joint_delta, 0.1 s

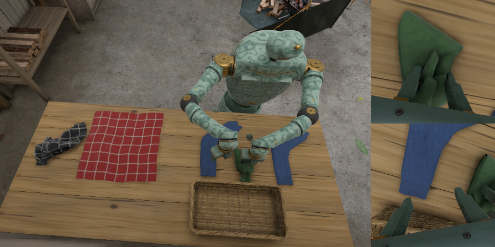R joints 105 37 -69 83 138 -140 68, 616 -241 909, 0 -1 -100, -50 86 -1, 70. L joints 110 -10 -97 51 129 -104 93, 601 -80 815, 0 0 -100, 1 100 0, 40. Torso joints 158. Base. Camera 982 -398 1900, -48 -2 -88, -7 100 1

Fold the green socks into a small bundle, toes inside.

L501502498507495504503490 B500500500
